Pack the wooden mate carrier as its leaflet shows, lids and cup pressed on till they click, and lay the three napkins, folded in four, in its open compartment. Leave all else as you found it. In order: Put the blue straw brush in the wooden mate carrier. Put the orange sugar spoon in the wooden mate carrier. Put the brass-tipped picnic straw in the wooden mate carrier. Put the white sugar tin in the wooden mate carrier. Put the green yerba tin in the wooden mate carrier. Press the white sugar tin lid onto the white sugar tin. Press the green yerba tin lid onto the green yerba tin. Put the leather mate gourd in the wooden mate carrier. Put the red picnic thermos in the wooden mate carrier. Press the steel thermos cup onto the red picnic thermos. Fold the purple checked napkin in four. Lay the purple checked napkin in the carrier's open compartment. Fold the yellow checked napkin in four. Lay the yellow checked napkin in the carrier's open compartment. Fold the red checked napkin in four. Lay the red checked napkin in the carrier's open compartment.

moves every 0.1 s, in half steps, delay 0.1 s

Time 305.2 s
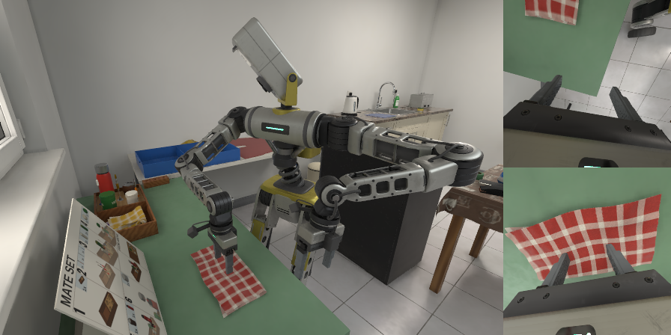C520 R477644403500600501447499585069e442582466 L539618371488599493585514551090e617549380

R500520500
R500514500
R500512500 L502500500
R500510500
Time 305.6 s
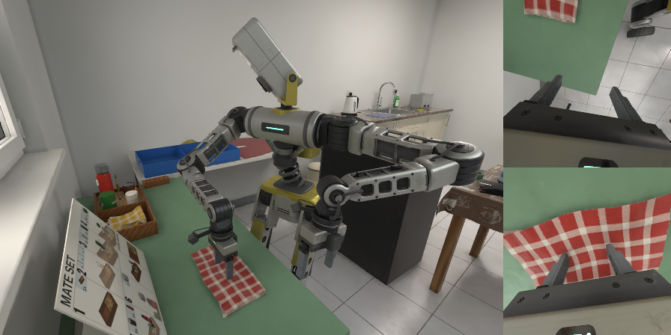C520 R477648403500600500446500584069e443584466 L540618371488599493585514551090e617549380

R500510500
R500510500
hold
R500506500500500500497 L500502498
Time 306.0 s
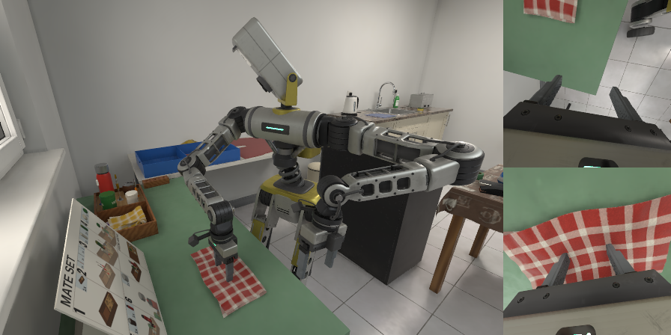C520 R477649403500600500446500584069e444584466 L540618371488599493585514551090e617549380

hold
hold
hold
hold
R498508502500500500493
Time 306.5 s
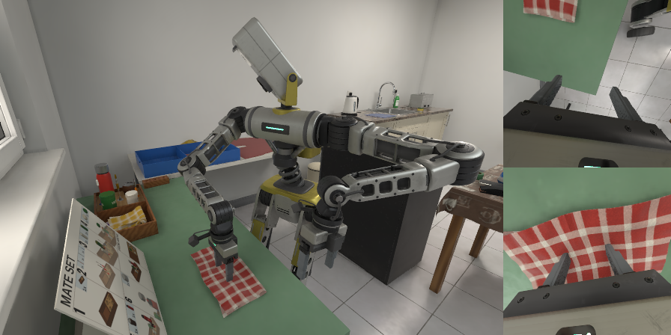C520 R477649403500600500446500584066e444584466 L540618371488599493585514551090e617549380

hold
hold
hold
R500508502500500500490 L500500500
R500508502500500500490
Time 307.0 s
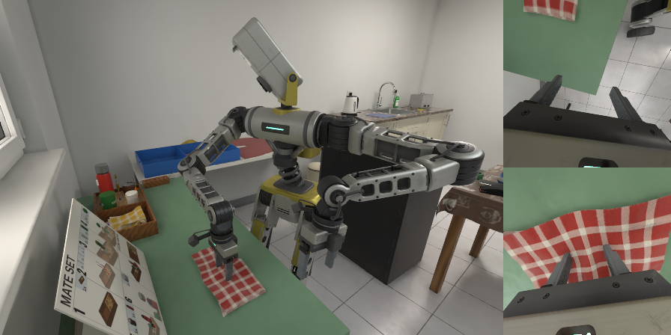C520 R477649403500600500446500584049e443584466 L540618371488599493585514551090e617549380

R500508502500500500503
hold
R498508502500502500490
R498508502500502500490
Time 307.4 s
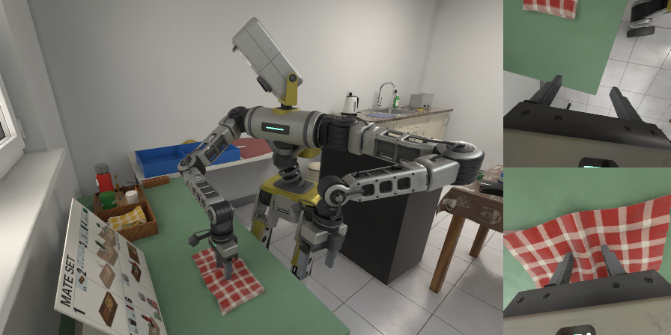C520 R477649403500600500446500584051e444584466 L540618371488599493585514551090e617549380

hold
hold
R500508502500500500492
hold
hold
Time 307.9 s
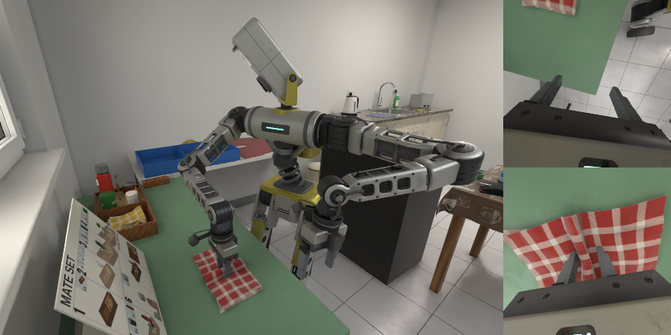C520 R477649403500600500447500584034e443584466 L540618371488599493585514551090e617549380

hold
R500508502500500498492
hold
hold
hold
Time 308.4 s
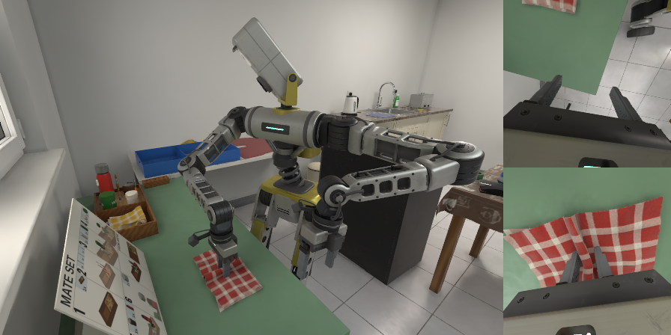C520 R477649403500600500446500584027e443584466 L540618371488599493585514551090e617549380

R500508502500500500490
R500508502500500500490
R500508500500500500503
hold
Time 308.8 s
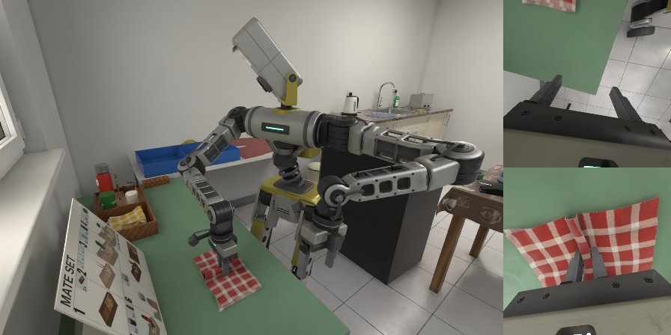C520 R477649403500600500446500584020e443584466 L540618371488599493585514551090e617549380

R498508502500500500490
R500508502500500500490
hold
hold
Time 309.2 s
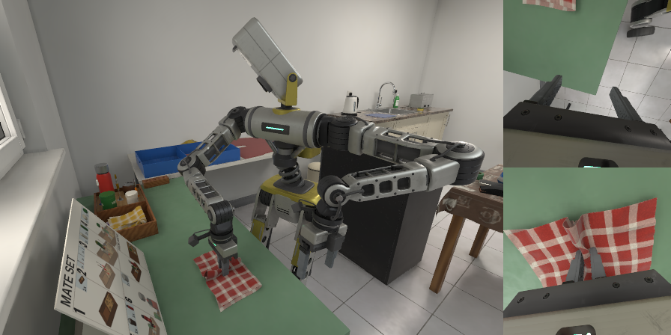C520 R477649403500600500446500584013e443584466 L540618371488599493585514551090e617549380

R500508500500500500493
R500508500500500500493
R498508502502500500495
R498508502502500500495
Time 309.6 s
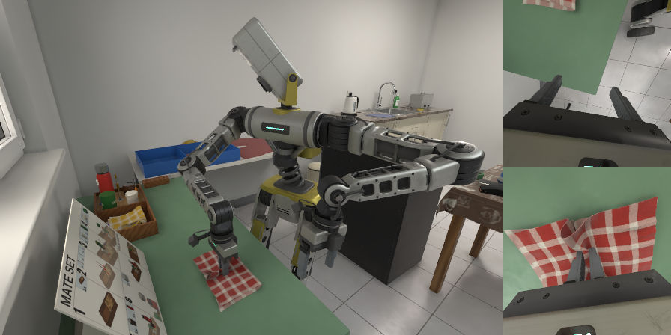C520 R477649403500600499446500584009e444584466 L540618371488599493585514551090e617549380

R497510504502500500495
R499510504
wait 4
R497508504
R497504504
R497502504
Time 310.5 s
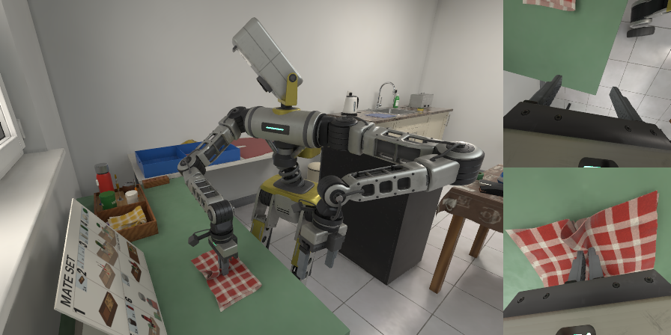C520 R477648403500600500446500584008e443584466 L540618371488599493585514551090e617549380

R497498504
R499494504
R500490502
R500482500
